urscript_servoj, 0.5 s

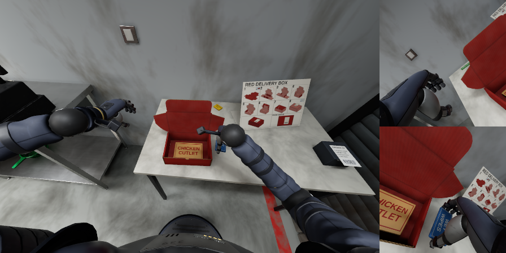R joints 29 23 -43 123 8 -106 56, 480 -116 138, 0 0 -100, 99 -17 0, 81, tips 15 -1 126, 21 96 126, 4 96 126, -13 96 121, -28 94 107. L joints 88 85 -94 136 35 -49 65, 492 282 270, 36 -5 -93, -92 14 -37, 47, tips 15 -16 124, 21 -78 126, 4 -78 125, -12 -78 122, -28 -80 109. Torso joints 738. Base. Camera 128 5 647, 66 4 -75, 6 -100 0
servoj([0.5133, 0.4035, -0.7480, 2.1459, 0.1363, -1.8446, 0.9687]) # right
rq_move(39) # right
set_thumb([0.015, -0.001, 0.126]) # right
set_index([0.021, 0.096, 0.126]) # right
set_middle([0.004, 0.096, 0.126]) # right
set_ring([-0.013, 0.096, 0.121]) # right
set_little([-0.028, 0.094, 0.107]) # right
servoj([1.5412, 1.4789, -1.6433, 2.3785, 0.6095, -0.8541, 1.1294]) # left
rq_move(130) # left
set_thumb([0.015, -0.016, 0.124]) # left
set_index([0.021, -0.078, 0.126]) # left
set_middle([0.004, -0.078, 0.125]) # left
set_ring([-0.012, -0.078, 0.122]) # left
set_little([-0.028, -0.080, 0.109]) # left
set_torso([0.738])
set_base([0.000, 0.000, 0.0000])

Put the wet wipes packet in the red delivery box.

servoj([0.6170, 0.0951, -0.9697, 1.8920, 0.0202, -1.8205, 1.0166]) # right
rq_move(78) # right
set_thumb([0.015, 0.008, 0.127]) # right
set_index([0.021, 0.093, 0.127]) # right
set_middle([0.004, 0.094, 0.126]) # right
set_ring([-0.013, 0.093, 0.122]) # right
set_little([-0.028, 0.095, 0.107]) # right
servoj([1.5426, 1.4805, -1.6423, 2.3792, 0.6127, -0.8533, 1.1275]) # left
rq_move(129) # left
set_ring([-0.012, -0.079, 0.122]) # left
set_base([0.000, 0.000, 0.0003])
